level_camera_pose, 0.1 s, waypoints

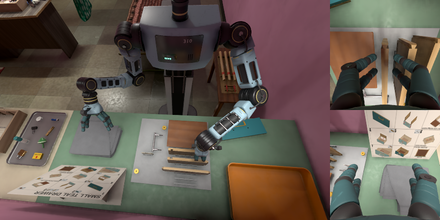R -390 687 281, 0 77 -64, -100 0 -1, 112, tips 19 -66 131, 19 66 131, -19 66 131, -19 -66 131. L 135 834 182, 0 100 1, -10 1 -100, 34, tips 19 25 131, 19 -25 131, -19 -25 131, -19 25 131. Base. Camera 947, -5 88 47, 100 6 0
R402672320500577436400500499112t500500500i500500500m500500500r500500500 L534709295500600501490501400034t500500500i500500500m500500500r500500500 B500500500

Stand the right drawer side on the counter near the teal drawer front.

R403672320 L534710296500600500491500400034
